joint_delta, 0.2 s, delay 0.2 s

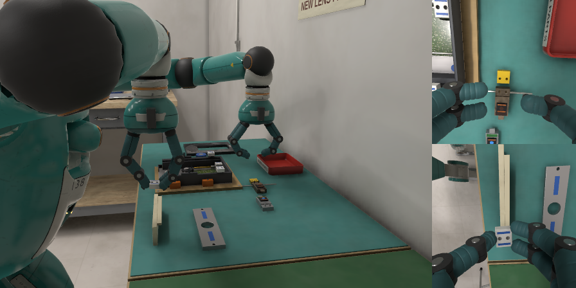R joints 106 80 -59 142 109 -92 83, 322 -188 108, 0 -1 -100, 100 8 0, 14, tips 0 -16 145, 12 15 146, -12 15 146. L joints 108 40 -65 79 -91 98 67, 555 50 70, -1 1 -100, 100 7 -1, 32, tips 0 25 130, 12 -24 130, -12 -24 130. Torso joints 406. Base. Camera 372 -767 324, 10 96 -26, 99 -10 0

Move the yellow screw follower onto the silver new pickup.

R500500500500500500500486t500506498i500496499m500494498 L470490485501476468497499t500500500i500500500m500500500 B500500500
